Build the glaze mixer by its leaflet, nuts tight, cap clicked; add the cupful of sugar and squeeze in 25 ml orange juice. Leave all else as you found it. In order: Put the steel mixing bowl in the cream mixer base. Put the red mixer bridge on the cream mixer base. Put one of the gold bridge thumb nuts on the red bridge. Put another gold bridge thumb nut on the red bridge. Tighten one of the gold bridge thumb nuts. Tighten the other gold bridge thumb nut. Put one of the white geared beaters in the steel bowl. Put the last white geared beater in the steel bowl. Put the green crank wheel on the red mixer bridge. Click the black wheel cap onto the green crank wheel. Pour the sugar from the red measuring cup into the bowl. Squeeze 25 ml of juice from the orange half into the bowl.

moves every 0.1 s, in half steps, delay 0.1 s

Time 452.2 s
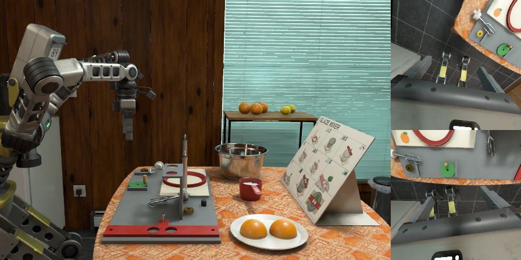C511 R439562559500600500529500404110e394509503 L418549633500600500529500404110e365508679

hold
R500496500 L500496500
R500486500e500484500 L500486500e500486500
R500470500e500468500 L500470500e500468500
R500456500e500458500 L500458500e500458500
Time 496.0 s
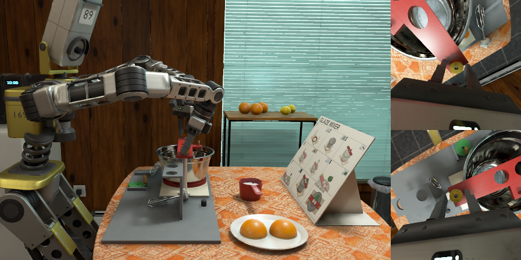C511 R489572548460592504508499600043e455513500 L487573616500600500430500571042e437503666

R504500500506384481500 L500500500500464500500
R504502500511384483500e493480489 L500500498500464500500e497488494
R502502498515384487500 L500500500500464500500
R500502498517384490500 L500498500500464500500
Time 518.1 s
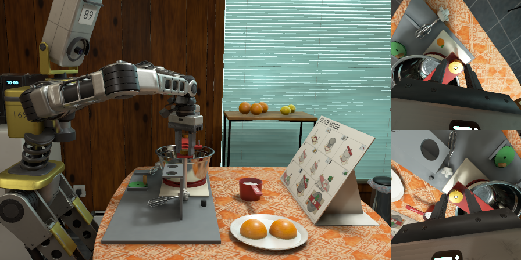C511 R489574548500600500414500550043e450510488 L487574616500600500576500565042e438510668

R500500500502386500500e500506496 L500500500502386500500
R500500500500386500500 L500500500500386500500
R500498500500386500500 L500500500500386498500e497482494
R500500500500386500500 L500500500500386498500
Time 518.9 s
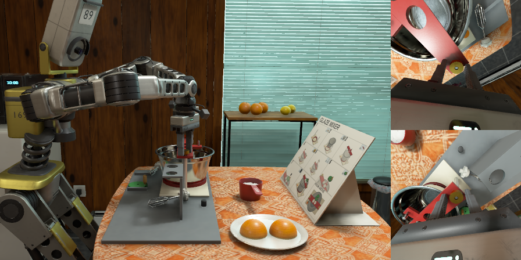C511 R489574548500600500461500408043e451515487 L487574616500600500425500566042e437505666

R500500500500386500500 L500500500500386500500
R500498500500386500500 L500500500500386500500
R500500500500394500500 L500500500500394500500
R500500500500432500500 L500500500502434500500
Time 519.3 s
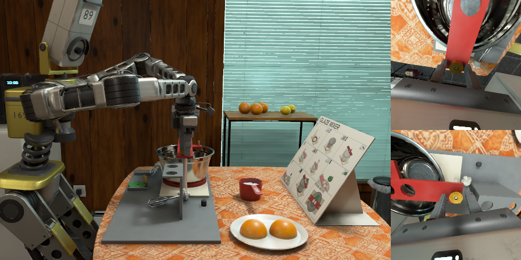C511 R489573548500600500543500410043e451517486 L487574616500600500401500488042e436501664

L500500500500476500500
L500500500500496500500
hold
hold
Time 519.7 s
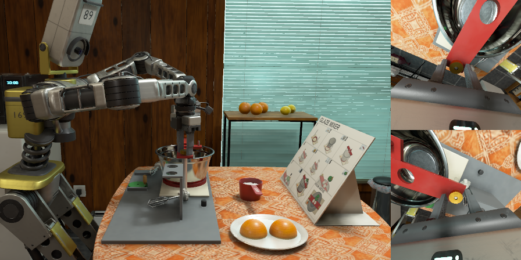C511 R489573548500600500560500420043e451518486 L487574616500600500405500468042e436500664

R500500500500500500460 L500500500500500500460
R500500500500500500460 L500500500500500500460
R500500500500500500471 L500500500500500500460
hold
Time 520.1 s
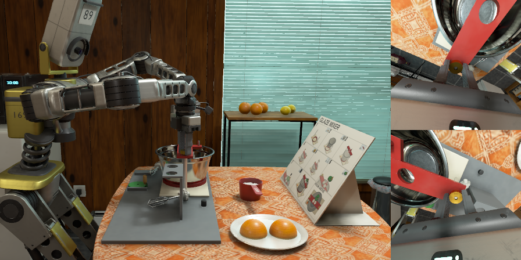C511 R489574548500600500560500420029e451518486 L487574616500600501405500468030e436500664

R500500500500508500500 L502500500500508500500
R500500500500546500500 L502500500500548500500
R500500500500590500500e498488500 L502500500500590500500
R500500500500610500500 L502500500500610500500
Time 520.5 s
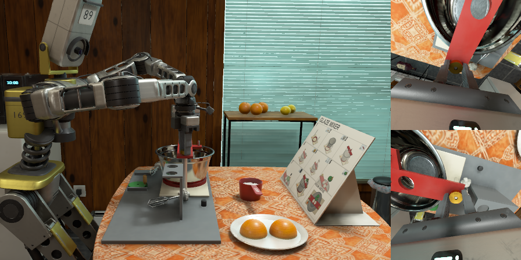C511 R489574548500600500540500408029e451518486 L487574616500600501400500491030e436500664

R500500500500614500500 L502500500500616500500e503514508
R500500500500614500500 L502500500500616500500
R500500502500614500500 L502500500500616502500
R500500502500614500500 L502500500500616502500
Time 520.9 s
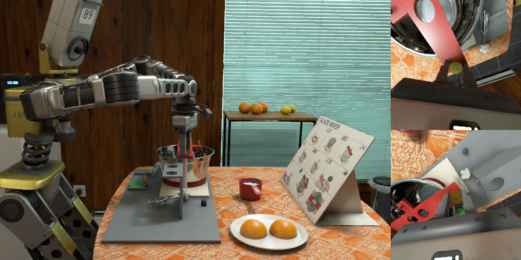C511 R489574548500600500467500405028e451515486 L487574616500600501420500560030e437504666

R500500502500614500500e498486504 L502500500498616500500e502512504
R500500502500614500500 L502500500498616500500
R500500502500614500500 L502500500500616500500
R500500502500614500500 L502500500500616500500
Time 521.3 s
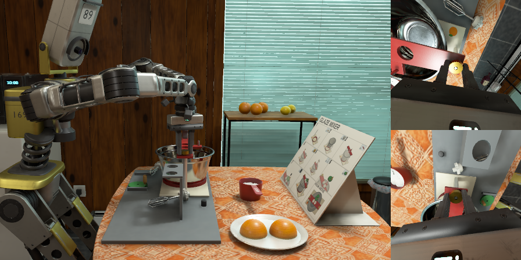C511 R489574548500600500404500472028e451513487 L486574616500600501504499600030e437507667

R502500502500614500500e498486504 L502500500498616500500
R502500502500614500500 L502500500498616500500
R502500502500614500500 L502500500500616500500
R502500502500614500500 L502500498500614502500e502508500
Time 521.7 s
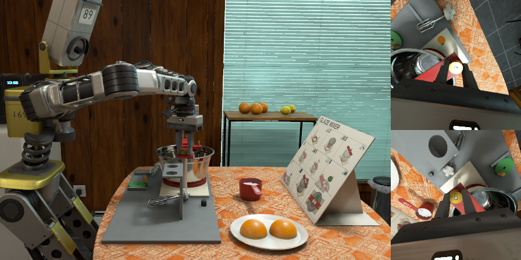C511 R489574548500600500416500554028e450511487 L487574616500600501578499562030e438510668

R502500502500614500500e497484506 L502500498500614502500
R502500502500614500500 L502500498498614502500
R502500502500614500500 L502500498498614502500
R504500502500614500500 L502500498498614500500e500504502
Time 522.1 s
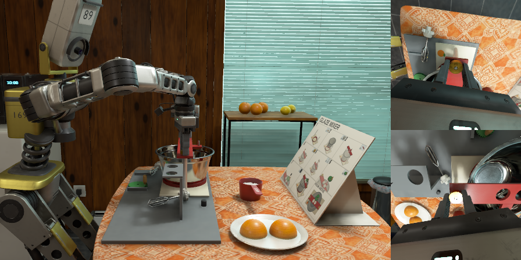C511 R489574548500600500474500597028e450508488 L487574616500600501600500493030e438512669

R504500502500614500500 L502500500500616500500
R504500502500614500500e497480508 L502500500500616502500
R504500500500614500500 L502500498500614502500
R502500500500614500500 L502500500500614500500
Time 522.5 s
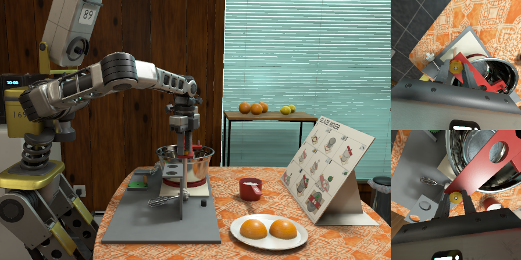C511 R489574548500600500563500577028e449505489 L487574616500600500552501414030e438514669

R502500500500616500500 L502500500500616500500
R502500500500614500500 L502500500500614500500
R502500500500606500500e493478511 L502500500500606500500
R502500500500568500500 L502500500500568500500
